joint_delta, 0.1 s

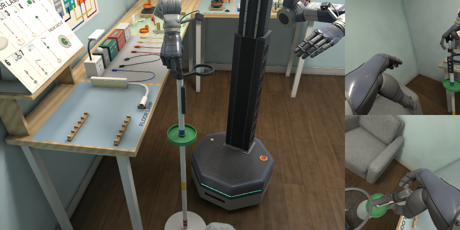R joints 40 33 -70 96 30 -72 14, 492 -74 1085, -9 6 -99, 91 41 -6, 46, tips 16 15 124, 24 76 125, 7 77 125, -10 38 61, -22 40 54. L joints 5 -22 61 111 91 -92 -56, 287 308 1149, 40 -50 -77, -86 9 -50, 96, tips 15 12 123, 21 -106 124, 4 -106 125, -13 -107 122, -28 -104 102. Torso joints 833. Base. Camera 1308 442 1604, -66 -45 -60, -53 84 -5

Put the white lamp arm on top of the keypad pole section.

R476538532531525446523503t499499500i500503500m500503500r500502504l500500501 B500500500
